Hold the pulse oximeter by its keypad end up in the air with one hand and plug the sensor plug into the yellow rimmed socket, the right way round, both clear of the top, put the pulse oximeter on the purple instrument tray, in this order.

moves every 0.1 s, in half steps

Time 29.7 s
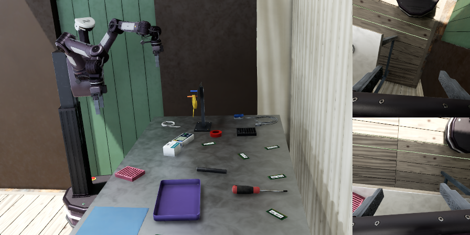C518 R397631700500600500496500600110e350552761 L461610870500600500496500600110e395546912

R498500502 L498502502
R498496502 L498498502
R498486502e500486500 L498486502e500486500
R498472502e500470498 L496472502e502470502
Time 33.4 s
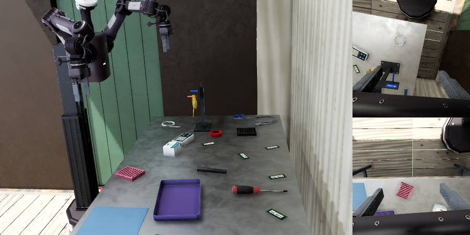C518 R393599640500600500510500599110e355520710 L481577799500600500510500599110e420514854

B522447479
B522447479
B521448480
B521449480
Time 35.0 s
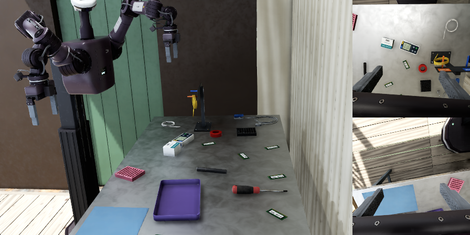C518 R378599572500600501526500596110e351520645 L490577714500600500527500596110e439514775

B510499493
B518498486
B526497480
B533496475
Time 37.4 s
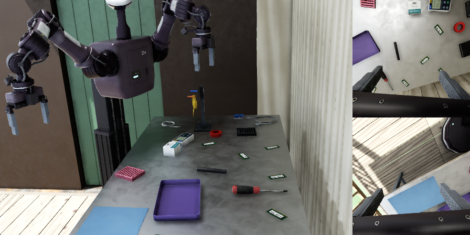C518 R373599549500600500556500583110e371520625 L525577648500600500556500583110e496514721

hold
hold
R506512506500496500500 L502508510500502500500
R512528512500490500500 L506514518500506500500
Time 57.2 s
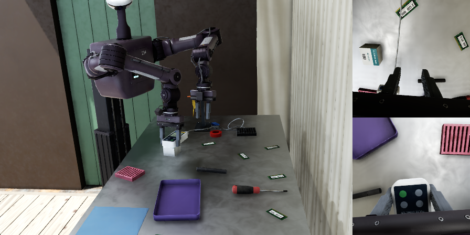C518 R483656631492598484412501547064e438553602 L524640672492598483589500454040e543559753

L592480563506500498500e500474560
L592480563506500496500e494464552
L592480561506500496500e492466542
L592480561506500496500e490466536
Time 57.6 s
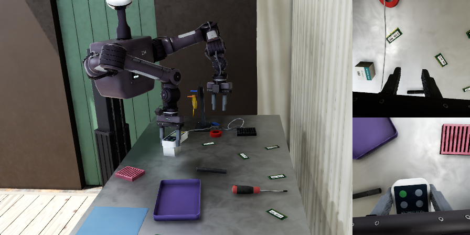C518 R483656631492598484412501547064e438553602 L545635686493599488589500454040e541552765

L590480561506500496500e490472530
L582480557e492482522
L570484548504500498500
L548490534504500498500
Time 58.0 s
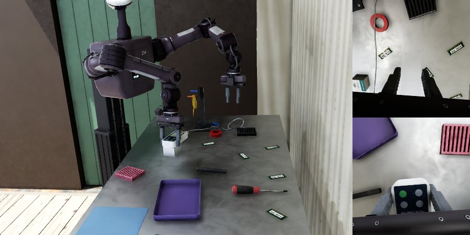C518 R483656631492598484412501547064e438553602 L562631697495599491589500454040e540548771

L526494520
L512498508
L502500504
hold
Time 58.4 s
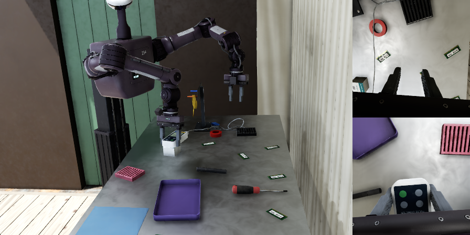C518 R483656631492598484412501547064e438553602 L564631699495600491589500453040e539547772

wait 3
L498502500
hold
L496500500
hold
hold
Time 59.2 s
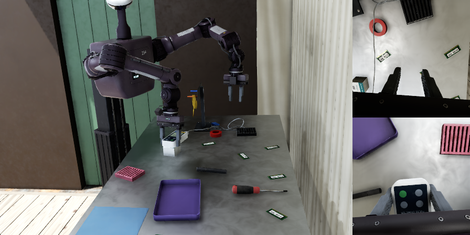C518 R483656631492598484412501547064e438553602 L564631699495600491589500454040e539547772

hold
L496508512500508498490
L494516526500518498500
L490526546500534500500
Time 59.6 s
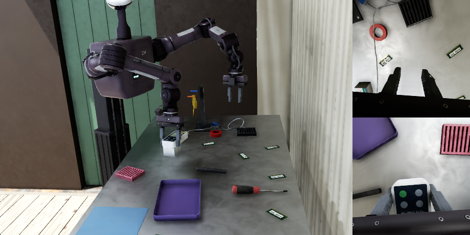C518 R483656631492598484412501547064e438553602 L563633702495600492583500445040e539548774

L486536566502550500500
L481546584502564498500
L477554594500572498500e484514566
L477556598500576498500
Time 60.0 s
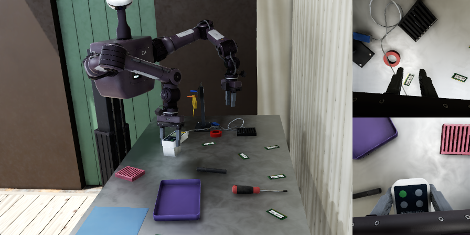C518 R483656631492598484412501547064e438553602 L559644721493600496546500411030e537551786

L479554596502576498500
L479556590502572498500
L481560584500566498500e478544558
L486566566500552498500e484548542
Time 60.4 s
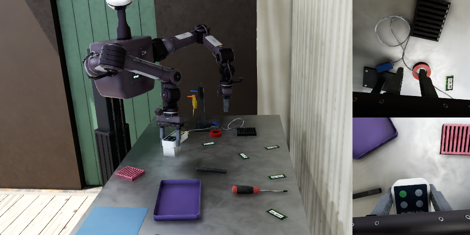C518 R483656631492598484412501547064e438553602 L555656740494600500496500400030e532558800

L490570546502536498500e492546526
L496568524502518498500e502538504
L500564508500506500500e508528492
L502546500e508520490
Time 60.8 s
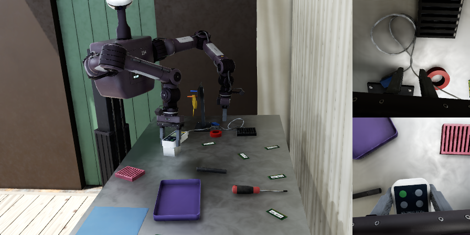C518 R483656631492598484412501547064e438553602 L555671744494600501483500401030e531567803

L500528500e504516496
L498512500e502506498
hold
L498500500
